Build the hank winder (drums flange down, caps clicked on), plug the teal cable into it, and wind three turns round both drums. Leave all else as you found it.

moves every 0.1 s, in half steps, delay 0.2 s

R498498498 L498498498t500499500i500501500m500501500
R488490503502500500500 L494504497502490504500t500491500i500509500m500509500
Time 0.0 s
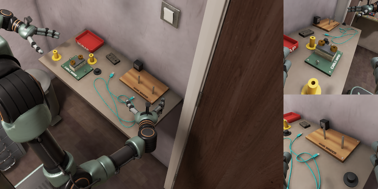C554 R508766436500535593600500500126t500425646i512574647m488574647e451718333 L393766521589529464468482407126t500575645i512426647m488426647e319709476

R469480507506498499500 L488516495507476511500t500488500i500512500m500512500
R442462514512496499500 L481528492510462517500t500489500i500511500m500511500
R420446520516494498500 L473534491514448524500t500492500i500511500m500511500
R409432523520494498500 L471540491515440528500t500493500i500511500m500511500
R412424519520494498500 L473542491515438528500t500494500i500511500m500511500
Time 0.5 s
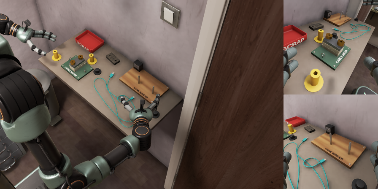C554 R495757440497527596600499503126t500425646i512574647m488574647e444719331 L389772520590544494500487401101t500560646i512442647m488442647e305708466

R420422512520496500500 L479536494514444524500t500494500i500511500m500511500
R423416510522498500500 L482530496512454521500t500494500i500504500m500504500
R425410504522498498500 L488518499509468513500t500493500i500504500m500504500
R430406501522498498500 Lt500492500i500504500m500504500
R434402495522500498500 L498500500502496502500t500500499i500503500m500503500
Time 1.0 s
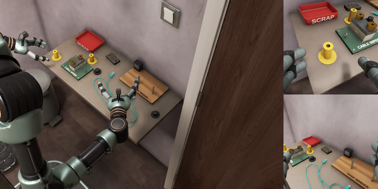C554 R477738443496511599600498505126t500425646i512574647m488574647e428719325 L384780520576557531538499407082t500552646i512452647m488452647e295707450

R441400490522502500500 Lt500491499i500511499m500511499
R451410487518502500500 Lt500497500i500501500m500501500
R465430488514502499500 Lt500499500i500501500m500501500
R481456492510502499500 Lt500501500i500496500m500496500
R492480495
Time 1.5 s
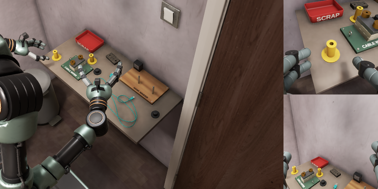C554 R463715441497495600600496503126t500425646i512574647m488574647e415715321 L384780520575558532540500408070t500545646i512458647m488458647e295707450

Lt500499500
hold
hold
hold
hold
R500498496 L498498498
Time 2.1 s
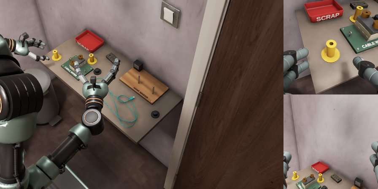C554 R462712441498493600600496502126t500425646i512574647m488574647e413715321 L384781520575558532540500408072t500545646i512456646m488456646e295707450

hold
hold
L504498498t500499500i500501500m500501500
L516508504t500491500i500509500m500509500
L531520511t500488500i500512500m500512500
L541528516t500488500i500512500m500512500
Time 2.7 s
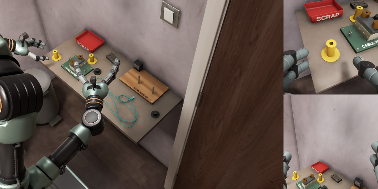C554 R462712440498493600600496502126t500425646i512574647m488574647e413715320 L384781520575558532539500408071t500545646i512457646m488457646e296708449

L543528516t500488500i500512500m500512500
L535524512t500488500i500512500m500512500
L525516509t500488500i500512500m500512500
L512508503t500487500i500512500m500512500
Lt500488500i500512500m500512500
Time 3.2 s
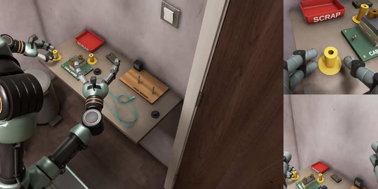C554 R462712441498493600600496502126t500425646i512574647m488574647e413715320 L394787524575557532539500408034t500526646i512475647m488475647e309715450

Lt500497499i500503499m500503499
Lt500493497i500505498m500505498
L498494500t500487494i500509496m500510496
R498500500 L500472500t500484493i500511496m500512496
L500444498t500484493i500512496m500513495
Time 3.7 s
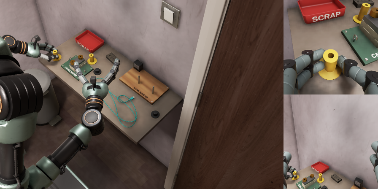C554 R462712440498493600600496502126t500425646i512574647m488574647e413715320 L395788525575558532540500408016t500516645i512484646m488483647e309715450

R498498498500498500500 L500414498500500498500t500485494
R498498498 L498400498t500490497i500507498m500510497
L500404498
L500426498t500490496
L500458498
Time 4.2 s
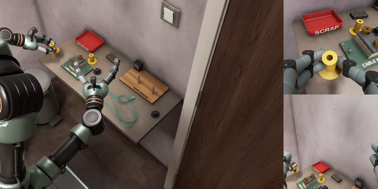C554 R462712441497493600600496503126t500425646i512574647m488574647e413715321 L395768524575557532539500408015t500516645i512484646m488483647e297708454

R500500498
hold
L500498498
B500500499
B504498490
B510494474
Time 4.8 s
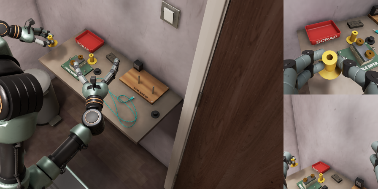C554 R462713441497493600600496503126t500425646i512574647m488574647e413715321 L395763524575557532539500408015t500516645i512484646m488483647e294705456

B518489456
B523485442
B526483434
B526483434
B523485441
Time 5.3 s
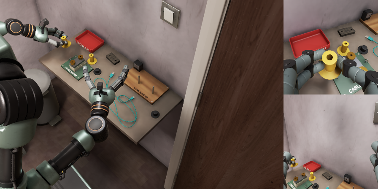C554 R477712430510493599599496489126t500425646i512574647m488574647e413715317 L422763522579557522527500404015t500516645i512484646m488483647e317705470

B519488453
B512493469
hold
hold
hold
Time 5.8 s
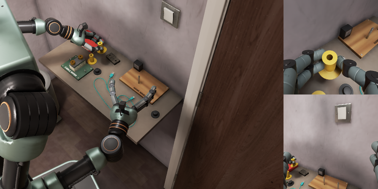C554 R496713414527493596596496473126t500425646i512574647m488574647e413715314 L457763514581557508510500401015t500516645i512484646m488483647e340704479

hold
hold
hold
hold
hold
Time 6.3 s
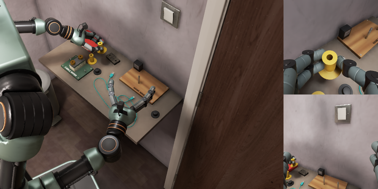C554 R494713415527493596596496473126t500425646i512574647m488574647e413715315 L455763515582557508510500401015t500516645i512484646m488483647e339705479

hold
L516500486500502500500
L539502470500502502500
L563504452500504504500
L576504444502506504500
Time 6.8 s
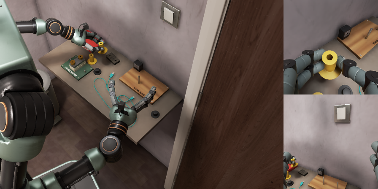C554 R494713415527493596596496473126t500425646i512574647m488574647e413715315 L458764513582557508510500400015t500516645i512484646m488483647e342708476

L585506438500506504500
L585506438500506504500
L583506438500508504500
L583508438500508504500t500491496m500510496
L583506438500506504500
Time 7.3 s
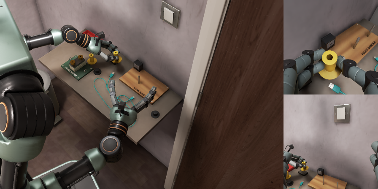C554 R495713415527493596596496473126t500425646i512574647m488574647e413715315 L478765499580560504505500400015t500516645i512484646m488483647e363721459

L579506440500506504500
L565504451502506504500
L548502463
L524500478500502500500
hold
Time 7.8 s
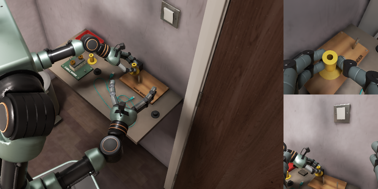C554 R495713415527493596596496473126t500425646i512574647m488574647e413715315 L498768485578563500500500400015t500516645i512485646m488484646e384724446

L496500500
hold
hold
L502504498504500502500
L504514498508500503500
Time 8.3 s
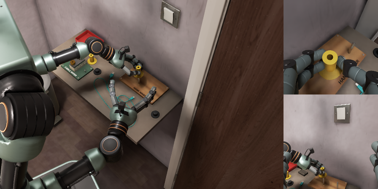C554 R495713415527493596596496473126t500425646i512574647m488574647e413715315 L500768483578563499499500400015t500516645i512485646m488484646e385724445

L502520498
L500522500504500500500
L498530500
L498540500
L498546500
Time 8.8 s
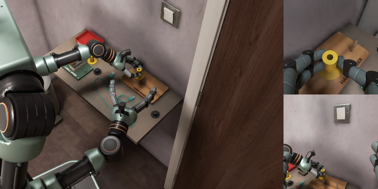C554 R495713415527493596596496473126t500425646i512574647m488574647e413715315 L501774483577564502499504400015t500516645i512485646m488484646e387724444

L498546500
L496538500
L496526500
L498512500
hold
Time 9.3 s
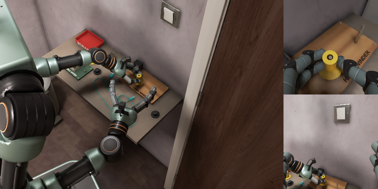C554 R495713415527493596596496473126t500425646i512574647m488574647e413715315 L500784483577564502499504400015t500516645i512485646m488484646e388724446

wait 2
Lt500495499i500504499m500505499
L496496500t500499500i500501500m500501500
Lt500501500i500498500m500498500
Lt500502500i500497500m500497500
Lt500503499i500496499m500496499
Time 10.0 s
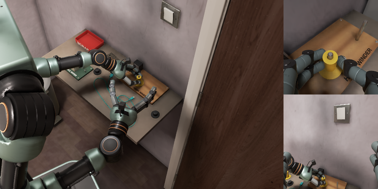C554 R495713415527493596596496473126t500425646i512574647m488574647e413715315 L500785483577564502499504400018t500518646i512484647m488483647e388724446

Lt500508500i500492500m500492500
Lt500516500i500485500m500485500
Li500486500
hold
L496496500t500502500i500497500m500498500
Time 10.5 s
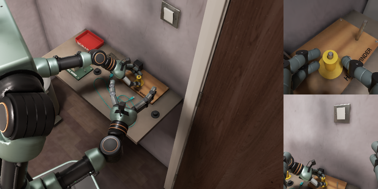C554 R495713415527493596596496473126t500425646i512574647m488574647e413715315 L500785483577564502499504400045t500532646i512470647m488469647e388724446

L484480498t500508500i500492500m500492500
L466462498t500511500i500489500m500490500
L441454508498496500500
L419456522498492502500t500505500
L406472536498488502500i500498500
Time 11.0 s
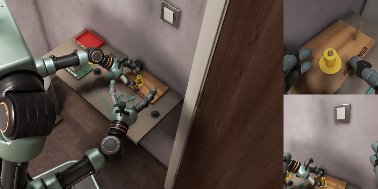C554 R495713415527493596596496473126t500425646i512574647m488574647e413715315 L494779483577564502500504400068t500543646i512458646m488459647e381724444

L403490546498484504500
L404500550498480504500m500499500
L404500552498480504500
L404500552498480504500
L404500550498480504500
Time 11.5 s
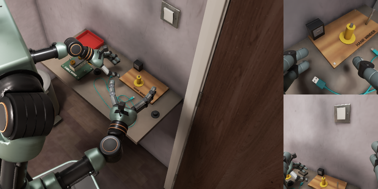C554 R495713415526493596596496473126t500425646i512574647m488574647e413715315 L467776496573567513516501401071t500545646i512456646m488457647e358721452

L402500552498480504500
L404502552498482504500
L406504551500482504500
L406508549500480504500
L419510542498482502500
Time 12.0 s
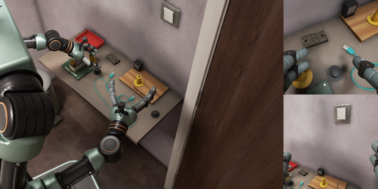C554 R495713415526493596596496473126t500425646i512574647m488574647e413715315 L445776508568570522530500405071t500545646i512456646m488456647e337708466

L438510534498486502500
L464508518
hold
hold
hold
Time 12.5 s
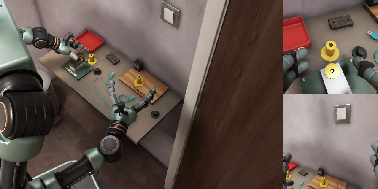C554 R494713415527493596596496473126t500425646i512574647m488574647e413715315 L431779516565571527539499408071t500545646i512456646m488456647e329699473

L500498500
L502500500t500497500i500504500m500503500
L512512505t500488500i500512500m500512500
L525524511502498500500i500512500m500512500
L533534513t500488500i500512500m500512500
L535536512t500488500i500512500m500512500
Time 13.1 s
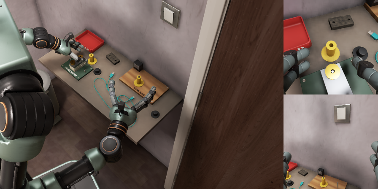C554 R494713415527493596596496473126t500425646i512574647m488574647e413715315 L434781517565571528540500408054t500536646i512465647m488465647e332703471

L529530509t500488500i500512500m500512500
L521522508t500487500i500512500m500512500
L512512505t500487500i500512500m500512500
L504504500t500497500i500502500m500502500
Lt500493497i500505498m500505498
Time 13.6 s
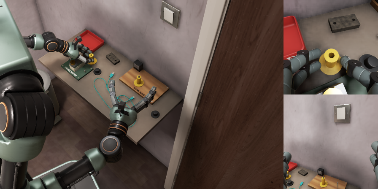C554 R495713415527493596596496473126t500425646i512574647m488574647e413715315 L440788520565571529540500408023t500520646i512480647m488480647e341711468

Lt500488495i500509497m500509497
L498496498t500484493i500513495m500513495
L500478498i500512496
L505458494m500512496
L522440480
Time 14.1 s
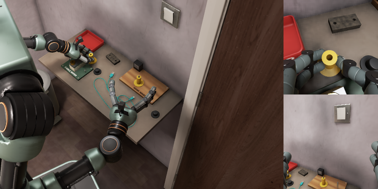C554 R495713415527493596596496473126t500425646i512574647m488574647e413715315 L440788520565571529540500408014t500515645i512484646m488484646e341710468

L536436464
L540446460
L538464464
L525480476
L509494491
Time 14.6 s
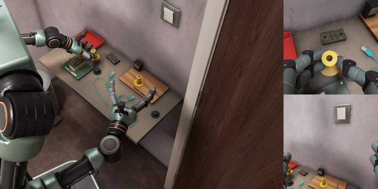C554 R495713415527493596596496473126t500425646i512574647m488574647e413715315 L448774513565571529540501408014t500515645i512484646m488484646e341711465

hold
hold
hold
B501494498
L500498498 B502483495
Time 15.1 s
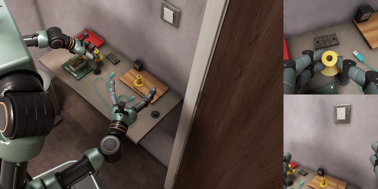C554 R495713415527493596596496473126t500425646i512574647m488574647e413715315 L450773511565571529540500408014t500515645i512484646m488484646e341712464

B504469491
B506457488
B507447485
B508438483
B508435482
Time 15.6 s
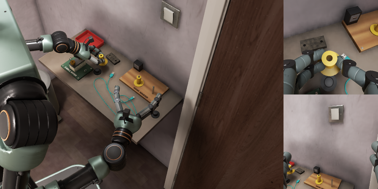C554 R503712402529493595595496470126t500425646i512574647m488574647e421715300 L461773499566571527537500407014t500515645i512484646m488484646e354712452

B508434482
B507436482
B507441483
B506449485
B505459488
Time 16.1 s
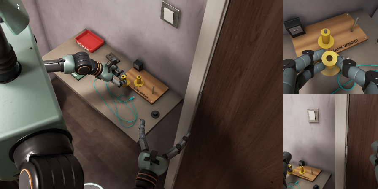C554 R524713366535493593593496464126t500425646i512574647m488574647e434715272 L488773466567571523531501405014t500515645i512484646m488484646e378712427

B504470491
B502484495
hold
hold
hold
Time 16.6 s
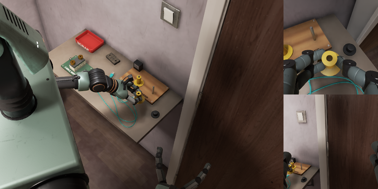C554 R533713347538493592592496461126t500425646i512574647m488574647e439715260 L501773449568571521528501404014t500515645i512484646m488484646e387712417

hold
hold
hold
hold
hold
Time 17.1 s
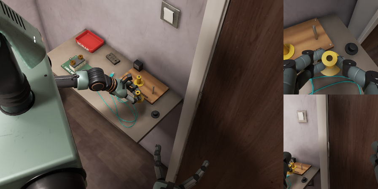C554 R532713349538493592592496461126t500425646i512574647m488574647e439715260 L500773450568571520528500404014t500515645i512484646m488484646e386712417

hold
hold
L506480505500498502500
L515462514500496502500
L533452530498492504500
